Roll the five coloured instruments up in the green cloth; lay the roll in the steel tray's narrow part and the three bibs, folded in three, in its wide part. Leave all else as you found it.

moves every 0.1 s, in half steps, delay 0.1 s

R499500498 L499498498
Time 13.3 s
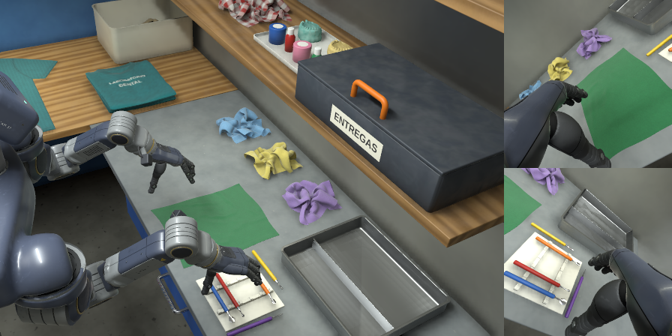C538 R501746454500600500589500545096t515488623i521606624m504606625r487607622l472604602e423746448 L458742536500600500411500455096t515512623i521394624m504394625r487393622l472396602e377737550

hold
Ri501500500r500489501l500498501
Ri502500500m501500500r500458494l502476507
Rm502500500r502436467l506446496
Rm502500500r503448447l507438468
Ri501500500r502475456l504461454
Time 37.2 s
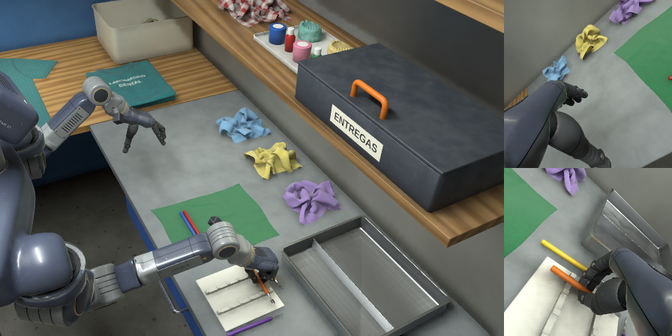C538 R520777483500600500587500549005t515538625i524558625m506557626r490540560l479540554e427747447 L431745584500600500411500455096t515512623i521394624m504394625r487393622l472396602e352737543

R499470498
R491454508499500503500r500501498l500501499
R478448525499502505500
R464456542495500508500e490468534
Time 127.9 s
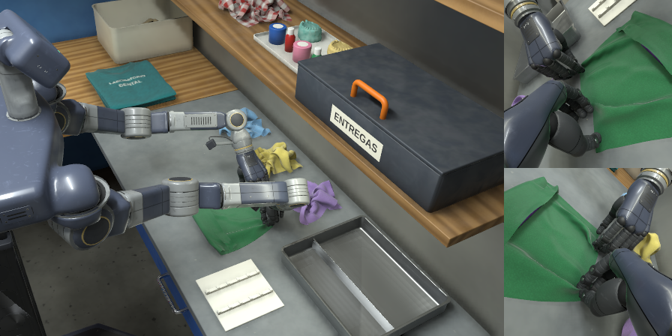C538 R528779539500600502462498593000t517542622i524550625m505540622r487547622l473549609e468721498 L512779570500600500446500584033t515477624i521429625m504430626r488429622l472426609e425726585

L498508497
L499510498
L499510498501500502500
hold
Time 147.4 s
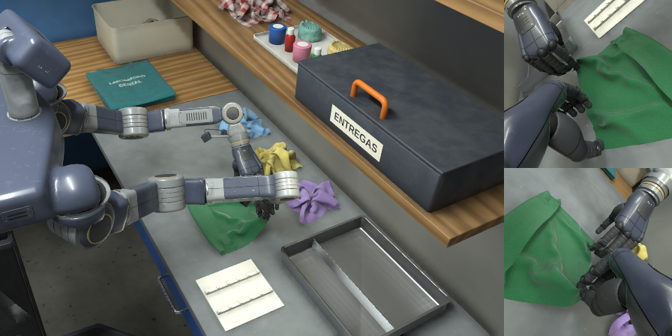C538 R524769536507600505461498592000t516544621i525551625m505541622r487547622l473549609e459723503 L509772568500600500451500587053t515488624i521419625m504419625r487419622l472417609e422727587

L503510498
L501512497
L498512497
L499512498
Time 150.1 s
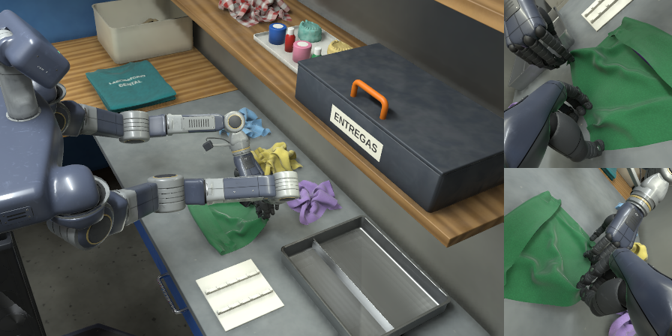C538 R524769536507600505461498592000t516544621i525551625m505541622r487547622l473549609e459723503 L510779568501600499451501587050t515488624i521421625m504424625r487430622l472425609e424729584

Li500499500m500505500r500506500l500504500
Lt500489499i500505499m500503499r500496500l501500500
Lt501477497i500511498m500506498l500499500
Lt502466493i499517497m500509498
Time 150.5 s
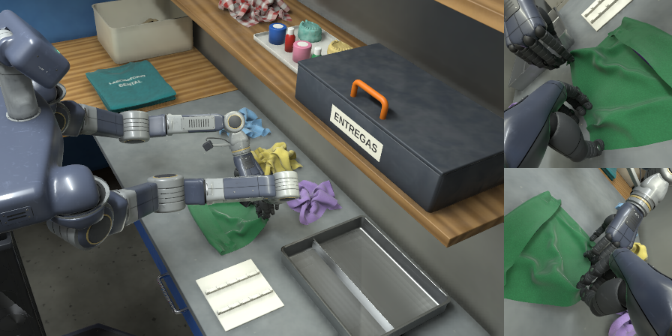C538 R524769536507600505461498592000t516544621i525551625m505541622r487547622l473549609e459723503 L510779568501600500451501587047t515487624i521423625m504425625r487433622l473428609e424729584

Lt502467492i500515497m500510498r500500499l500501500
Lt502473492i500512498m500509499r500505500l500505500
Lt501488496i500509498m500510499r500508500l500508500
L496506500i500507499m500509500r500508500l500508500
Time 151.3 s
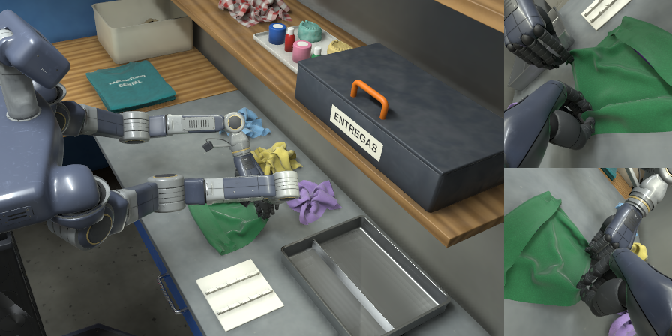C538 R524769536507600505461498592000t516544621i525551625m505541622r487547622l473549609e459723503 L510780568501600500451501587000t517453618i521441623m504444623r487441622l472439610e424729584

Lt501489495i499513496m501505499r500504500l500504500
L495510503t501488495i499514496m500505499r500504500l500504500
Lm500505498
L495510503t501487494i500515495m500506498r500503500l501503500
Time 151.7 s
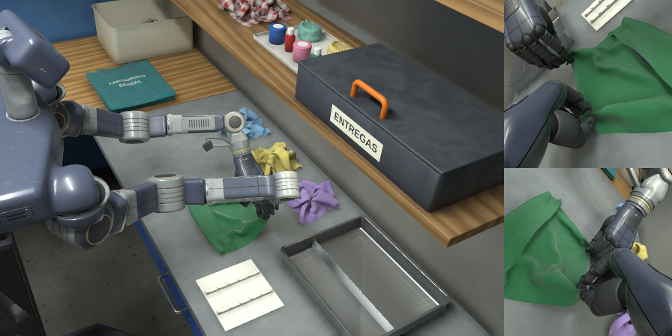C538 R524769536507600505461498592000t516544621i525551625m505541622r487547622l473549609e459723503 L510779568501600499451501587000t517453619i520441625m504446623r487445622l472443610e424729584

L495510503t502485493i500516494m500506498r500503500l501503500
hold
L494508501m500506498
Lt501485493i499517494r501501500l500501500
L494510501m501505498
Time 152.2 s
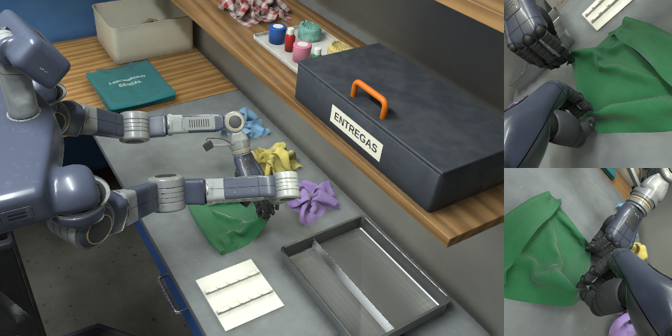C538 R524769536507600505461498592000t516544621i525551625m505541622r487547622l473549609e459723503 L510779568501600499450501587000t518453620i522441625m503449623r487448622l473446610e424729584

Lt501484493m501505498r500501500l500501500
Lt501483492i497518493m501505498r500502500l500502500
Li497518493m501506498
hold
hold
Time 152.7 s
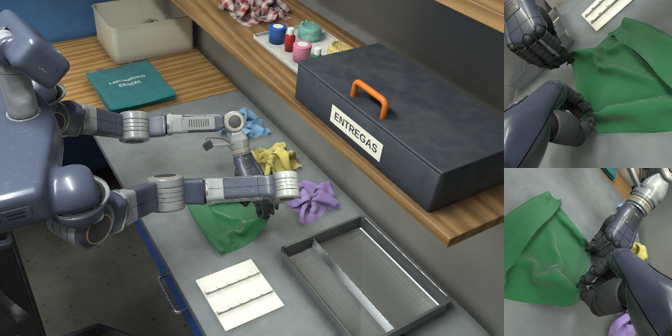C538 R524769536507600505461498592000t516544621i525551625m505541622r487547622l473549609e459723503 L510779568501600499451501587000t517453620i520441626m504449624r488450622l473448610e424729584

Lt501482491i499520492m500506497r500501500l500501500
hold
hold
hold
hold
Lm501506497
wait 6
L496500500503500498500
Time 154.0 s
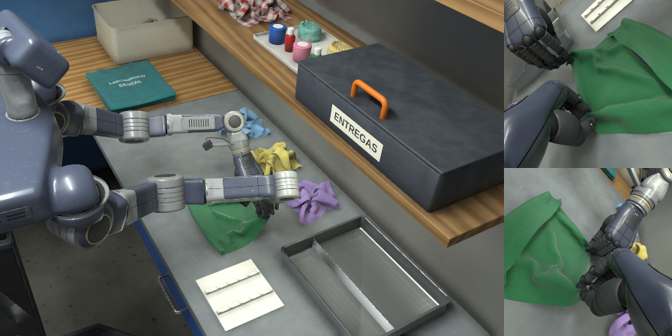C538 R524769536507600505461498592000t516544621i525551625m505541622r487547622l473549609e459723503 L510779568500600499451501587000t517453621i518441626m505450624r488451622l472449610e424729584

R499498498499500498500 L495488499505500497500
R496496498 L490470494506500494500
R492492495500500496500 L481456491508500490500
R487488494501500495500 L474454488507500489500
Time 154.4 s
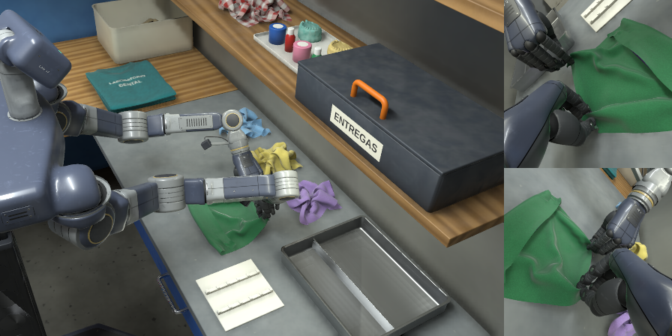C538 R524769536508600505461499592000t516544621i525551625m505541622r487547622l473549609e458723504 L508775567504600503451500587000t517453621i518441626m505450624r488451622l472449610e419731587

R481484495503500494500 L473456486506500487500
R475476494506500490500 L470460488508500486500
R469470491506500487500 L467464487507500484500
R466468485505500485500 L465468484505500485500e459516510
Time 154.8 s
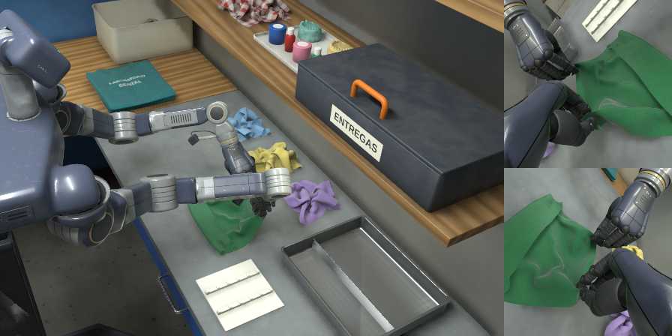C538 R521765535514599507461499592000t516544621i525551625m505541622r487547622l473549609e453725506 L503767566513599508451499587000t517453621i518441626m505450624r488451622l472449610e413734589

R464470482506500487500 L464470482508500486500
R463474480508500486500 L463472480508500486500
R462476479508500486500e454514504 L462476479506502487500
R459478478508500486500 L460478480506502487500
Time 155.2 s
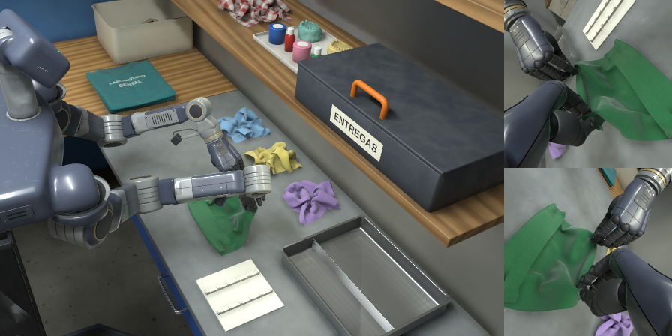C538 R512758532527596513461498592000t516544621i525551626m505541622r487547622l473549609e439730507 L495759562526596514451501587000t517453621i518441626m505451624r488451622l472449610e401740591

R459480478508500486500 L459482478508500486500
R458486476506500487500 L458484476508500486500
R456488477506500487500 L455486475508500486500
R455490475506500487500e448520487 L455490475506500487500
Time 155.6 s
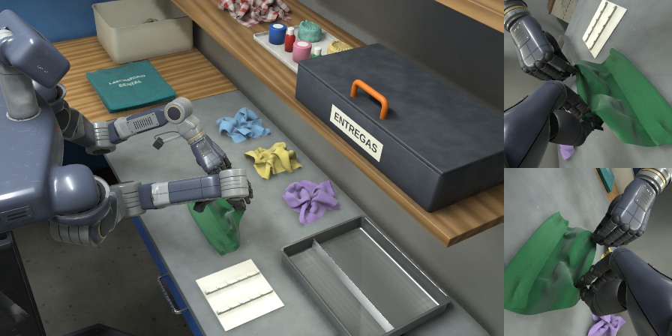C538 R503754527537591519461497592000t516544621i525551626m505541622r487547622l473549609e428735505 L486755557537591519451501587000t518453621i518441626m505451624r488451622l472449610e392746588

R455492475506500487500e449520484 L455494475506500487500
R456500477506500487500e447524478 L456498477507500489500
R456506477506500490500e447524473 L456504477506500490500
R458512476506500490500e447524469 L456512477506500490500e448532456
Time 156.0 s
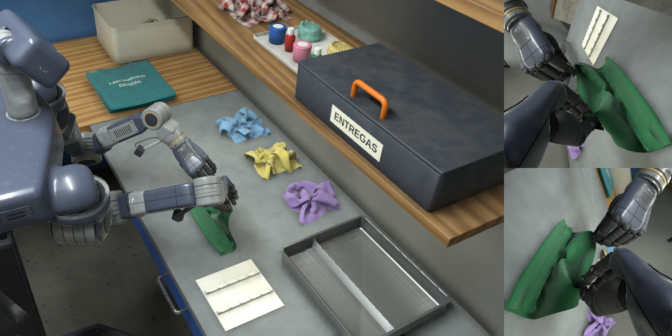C538 R495753523545586522461497592000t516544621i525551626m505541622r487547622l473549609e419739502 L478754553545587523451502587000t518453621i518441626m505451624r488451622l472449610e384751583

R459518478504500491500e445524463 L458518476505500492500e446532444
R459522478505500492500e443522459 L459524478505502492500e447534427
R462526479505500492500e443516459 L463526480505502492500e446532416
R465526481503500494500 L466524483503500494500e444516438
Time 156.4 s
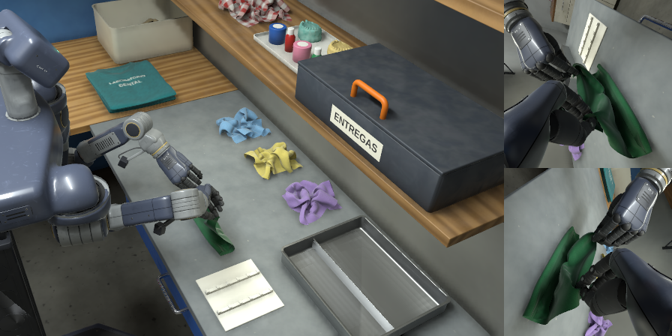C538 R485757518552581526461496592000t516544621i525551626m505541622r487547622l473549609e402745491 L468759548552581526452502588000t518453621i518441626m505451624r488451622l472449610e368761564

R469526483501500495500 L469522483503500494500e436492487
R472528484501500495500 L470528485504500495500e430472527
R476528486502500496500e452486482 L473532486502500496500e434460546
R478528487502500496500e459470501 L476528486501500497500e445458549
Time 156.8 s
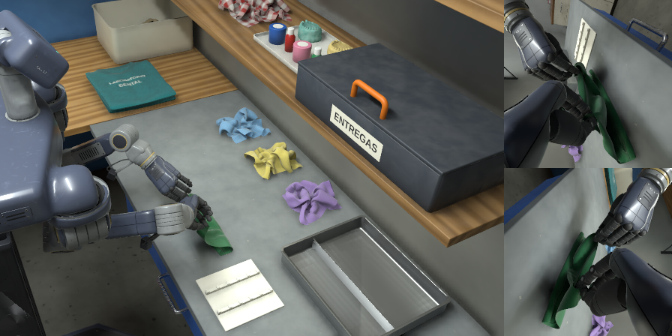C538 R479762515556578527460496592000t516545621i525551626m505541622r487547622l473549609e394745486 L462763546555578529452502588000t518453621i518441626m505451624r488451622l472449610e357758564

R482526490502500496500e465464516 L479526489501500497500e459460545
R487516494e479474515 L488516491e476474530
Re492488507 L495506496
R500500496 L498500497
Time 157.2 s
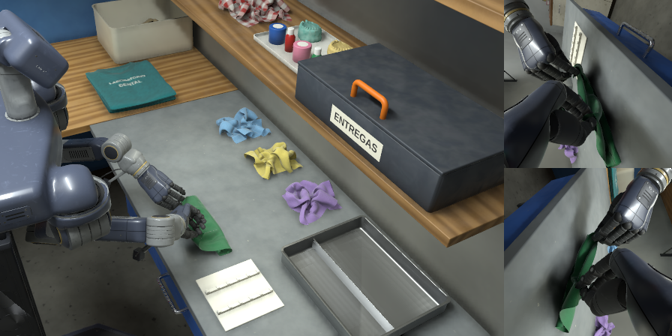C538 R475767513557577529460495592000t516545621i525551626m505541622r487547622l473549609e386738487 L458769544557577529452502588000t518453621i518441626m505451624r488451622l472449610e348750573

hold
hold
hold
hold
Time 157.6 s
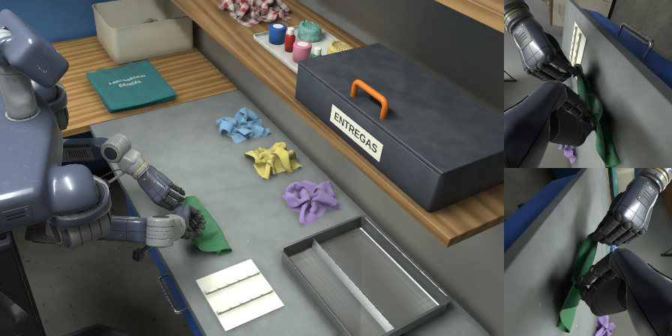C538 R476767513557577529460495592000t516545621i525551626m505541622r487547622l473549609e387738487 L458769544557577529452502588000t518453621i518441626m505451624r488451622l472449610e348750573

R495504496e493492504 L496504498
R490510494e490482511 L492508495e490486515
R486514492e487472517 L489514493499500498500e485480523
R485518490e489468521 L488516491e482480517
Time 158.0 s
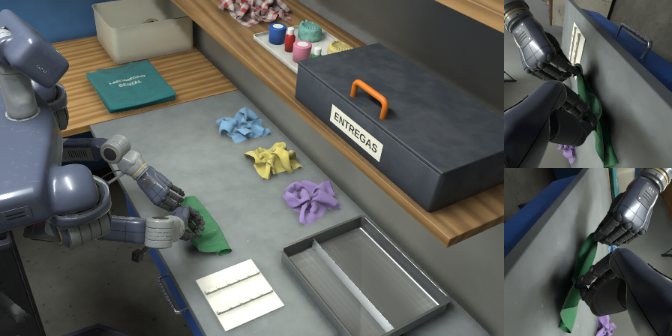C538 R475769513557577529460495592000t516545621i525551626m505541622r487547622l473549609e386736488 L457770543557577529452502588000t518453621i518441626m505451624r488451622l472449610e347748574

R486520488e490472518 L488518491e485480514
R486522488e491476512 L488518491e486482515
R487520489e493482511 L487518494e488484514
R489518493e497484511 L490514494e492486514
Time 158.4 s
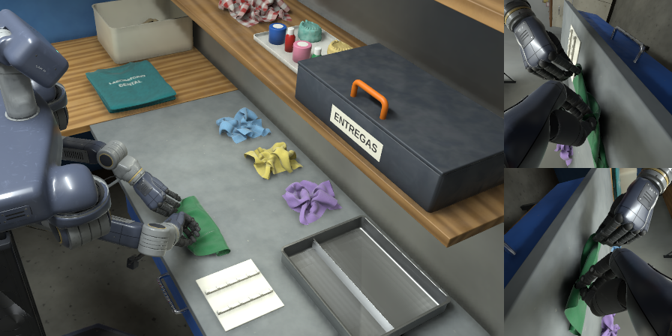C538 R471773511558577529460495592000t516545621i525551626m505541622r487547622l473549609e383730492 L455774542558577529452503588000t518453621i518441626m505451624r488451622l472449610e344744578

R491514493e500484512 L492510495e496486514
R494510494e503486512 L495508496e498488513
R497506495e502492508 L496506498e498492508
Re499498503 Le499498503
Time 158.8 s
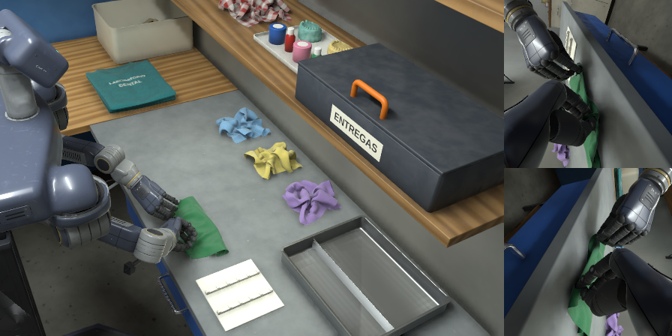C538 R470777510557577529460495592000t516545621i525551626m505541622r487547622l473549609e383727495 L453777542557577529452503588000t518453621i518441626m505451624r488451622l472449610e343741581

hold
hold
hold
hold
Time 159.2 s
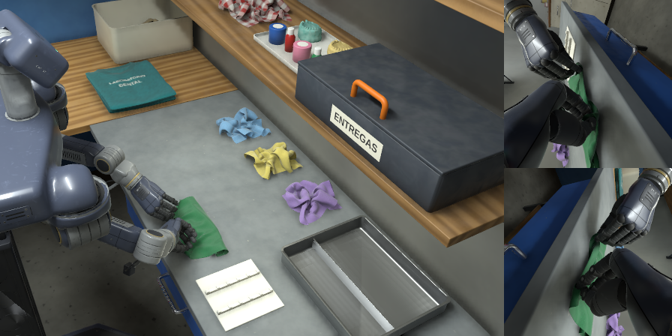C538 R469777510557577529460495592000t516545621i525551626m505541622r487547622l473549609e383727495 L453777541557577528452503588000t518453621i518441626m505451624r488451622l472449610e343741581

R500502496t502515493i495486494m500500499r500502500l499503500 L497500499t500486493i502518493m500502498r499498500l499498500
R499504494499500503500t500500499i496499498m500509502r500507500l498508501 L497502502499500503500t499503500i502504498m499489502r499489501l498488501e506488518
R500504493498500504500t499482503i497515500m498528504r499525502l498520501 L497504502498500504500t497524504i502490500m499477503r500479501l498479501e510484524
R500502493498500504500t499474504i497520500r500524500l500521500 L497504502498500504500t496532504i502482500m500474502r500477500l500474500e509486523
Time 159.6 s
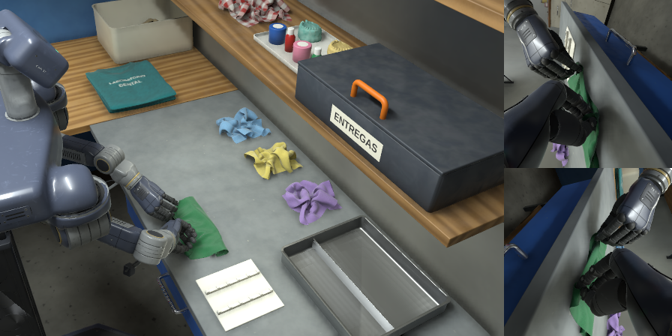C538 R469777509557577528460495592000t516545621i525552626m504543622r487549621l472551609e384727495 L452777542557577528452503588000t519453620i519441626m504449624r487448622l471446610e343740583

R500502493t499471504i498518499m500520502r501518500 L497502502t497530503i501479500m500482500r501484499l501482499e508486521
R500502493499500503500t500486501i499513499m501511499r501508499l501508499 L497502502499500503500t499515500m500490499r501491499l502490499e508484521
R499502491498500504500t500496500i499505500l501506499 L497500502498500504500t500505500i500495500r500493499l501496499e507484519
R499502491498500504500t500501500 L495500503498500504500t501500500i501500500e507482519
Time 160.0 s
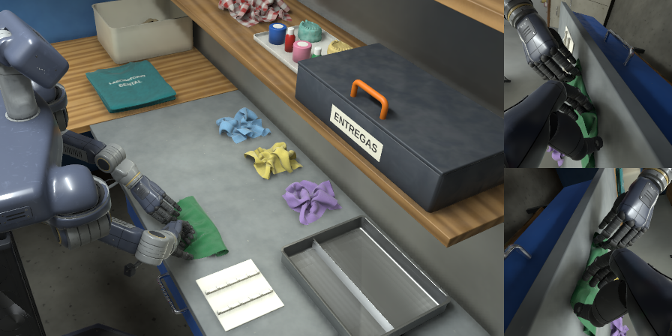C538 R470778508555579527461496592038t515518624i521572625m504570626r488573622l472572610e385728495 L452778543555579527452503588047t514485624i521422625m504424625r488426622l471421610e345736588

R502502492498500504500m500502500l501503500 L495500503499500503500i500501500e505486516
R502500492499500503500t500501500 L495500503499500503500t500499500e503488510
R500500493500500504500 L495500503498500504500
R500500493499500505500 L495500503
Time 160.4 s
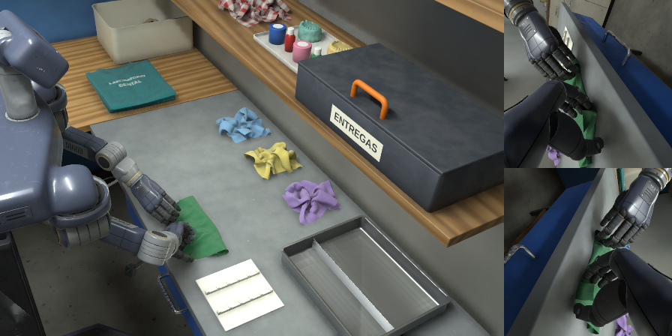C538 R470779507553581526461496592041t515519624i521574626m504574625r488575622l472577609e387730496 L451778544553581526452503588048t515485624i521421625m504421625r487421621l472420609e346733591

R500500493 L495500503500500504500
R501500490499500503500 L495500503499500505500
R501500490498500504500 L496498505
R501500490498500504500 L494498506499500503500
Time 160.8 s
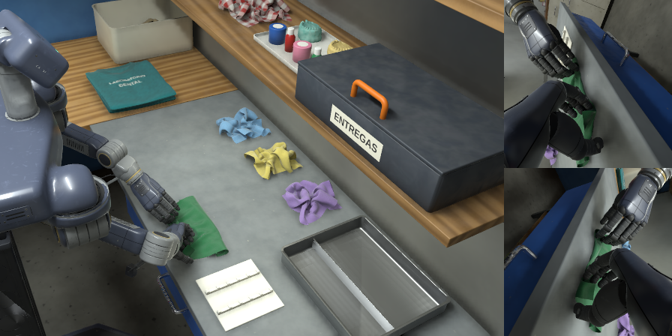C538 R470779506550583525461496592040t515519624i521575626m504574625r488575622l473577609e389731496 L450779545550583525452503588048t515485624i521421625m504421625r487421621l472420609e346730593

R499500491498500504500 L493500504498500504500
R500500493 L493500504498500504500
R501500495i501498499
hold
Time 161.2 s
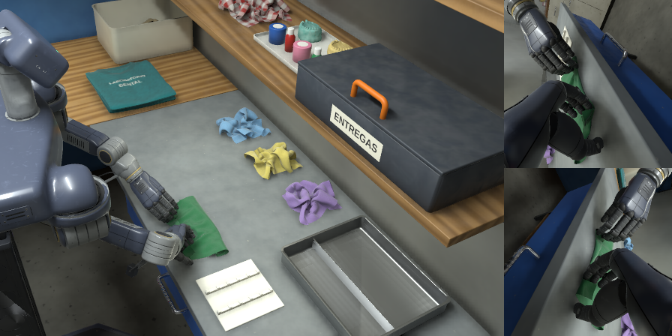C538 R470779504548585524461496592041t515519624i521576626m504574625r488575622l473577609e390732496 L448779547548585523452503588048t515485624i521421625m504421625r487421621l472420609e346727596

hold
hold
hold
R499494498499500503500 L501494497501500502500
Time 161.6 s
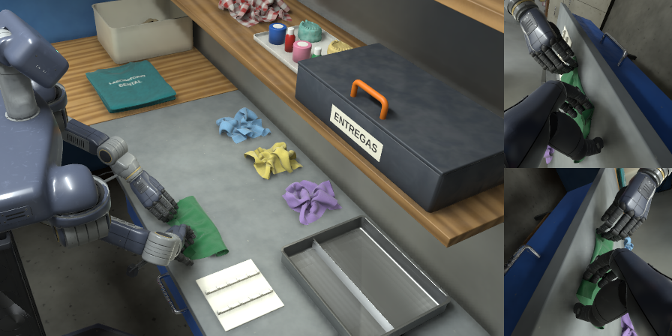C538 R470779504548584524461496592040t515519624i521574625m504574625r488575622l473577609e390732496 L448779547548585523452503588048t515485624i521421625m504421625r487421621l472420609e346727596

R500488500498500504500 L502488496499500503500
R500484504498500504500 L506484494498500504500
R502484511498500504500i500501501 L510484494498500504500
R503488517 L515488494499500503500
